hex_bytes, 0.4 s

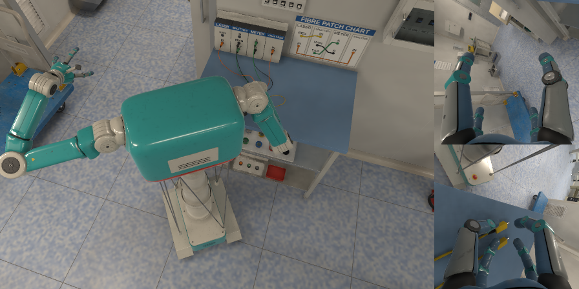R 50 1333 966, -66 75 -4, -58 -47 67, 38, tips 0 -26 123, 26 0 123, 0 26 123, -26 0 123. L -588 936 900, 11 47 88, 91 30 -27, 126, tips 0 73 123, 73 0 123, 0 -73 123, -73 0 123. Base. Camera 1364, -1 87 49, 100 1 0

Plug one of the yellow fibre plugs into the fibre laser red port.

7E77CE8877F47F3817E018008A87B67178007A38007207A68ED8007A6800800800800800800000800800800800800800800800800800800800800800800
